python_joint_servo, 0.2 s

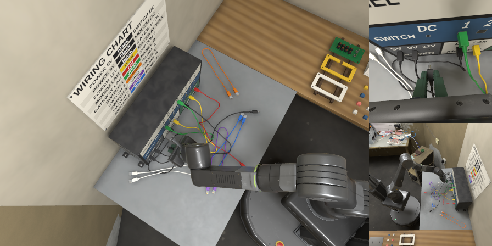R joints -39 45 81 -25 29 43, 631 331 851, 48 13 -87, 27 -96 1, 12. Torso joints 358. Base. Camera 436 434 1878, 23 -20 -95, -68 -73 -1
arm.servo_j([-0.683, 0.792, 1.407, -0.439, 0.500, 0.748])
arm.gripper.move(0.012)
torso.move(0.358)
base.move(0.000, 0.000, 0.000)

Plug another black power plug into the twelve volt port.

arm.servo_j([-0.670, 0.848, 1.352, -0.438, 0.491, 0.743])
arm.gripper.move(0.000)
